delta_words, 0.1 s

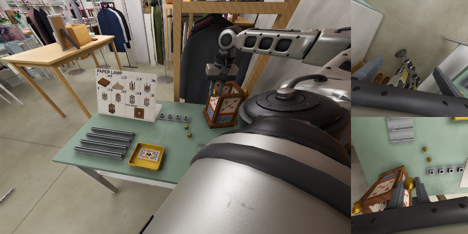R 176 295 447, 0 100 0, -100 0 3, 24. L -410 244 -259, 0 100 0, -20 0 98, 110. Base. Head -50 45. Camera 575, 0 71 71, 100 0 0

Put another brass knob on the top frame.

R right 39 up 17 away 33 ccw 14 close 23 L right 0 E501500
